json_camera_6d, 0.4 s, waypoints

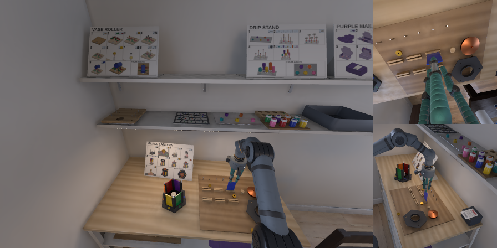R 335 397 890, -1 89 47, 89 -21 40, 32. Base. Camera 917, 0 -88 -47
{"arm": {"position": [0.335, 0.397, 0.890], "rotation": [-0.453, -0.417, 0.788, 0.891, -0.206, 0.404], "gripper": 0.032}, "base": [0.000, 0.000, 0.000]}

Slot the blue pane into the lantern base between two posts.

{"arm": {"position": [0.335, 0.441, 0.911], "rotation": [-0.453, -0.417, 0.788, 0.892, -0.206, 0.403], "gripper": 0.032}, "base": [0.000, 0.000, 0.000]}
